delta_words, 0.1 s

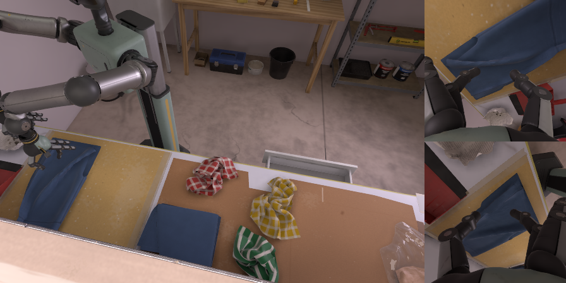R -870 949 786, 2 100 1, 66 -2 75, 54, tips 0 -37 145, 23 101 131, 0 35 146, -23 101 131. L -682 946 616, 2 100 -2, -66 0 -75, 54, tips 0 37 145, 23 -103 129, 0 -35 146, -23 -103 129. Base. Camera 1979, 0 79 61, 100 -1 0

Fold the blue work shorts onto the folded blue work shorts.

R left 1 near 3 tipnear 1 ccw 2 tipleft 1 open 1t500500500i500502498m500500500r500502498 L right 3 away 5 tipaway 1 ccw 2 tipleft 1 open 1t500500500i500500500m500500500r500500500 B500500500
